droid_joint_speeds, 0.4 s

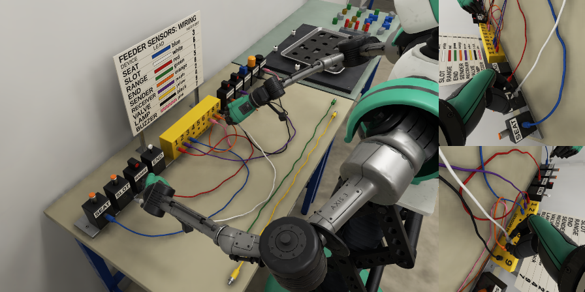R joints 58 35 -82 99 23 -48 -16, 540 -49 92, 67 -31 -68, 23 95 -21, 2, tips 14 35 124, 16 59 125, 7 45 63, -11 43 56, -22 42 51. L joints 34 71 -49 83 109 -34 -108, 540 415 95, 62 22 -75, -20 97 12, 2, tips 15 -35 124, 16 -59 125, 7 -45 62, -10 -43 56, -22 -42 51. Torso joints 386. Base. Camera 55 764 840, 40 -61 -69, -84 -55 -1

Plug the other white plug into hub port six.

[0.34, -0.28, -0.23, -0.50, 0.76, 0.37, -0.73, 1.00, 0.000, 0.000, 0.000, 0.000, 0.000, 0.000, 0.000, 0.000, 0.000, 0.000, 0.000, 0.000, 0.000, 0.000, 0.000, 0.23, -0.31, 0.04, -0.54, 0.25, -0.45, -0.82, 1.00, 0.000, 0.003, 0.001, 0.000, -0.004, 0.001, 0.000, 0.000, 0.000, 0.000, 0.000, 0.000, 0.000, 0.000, 0.000, -0.005, 0.000, 0.000, 0.000]
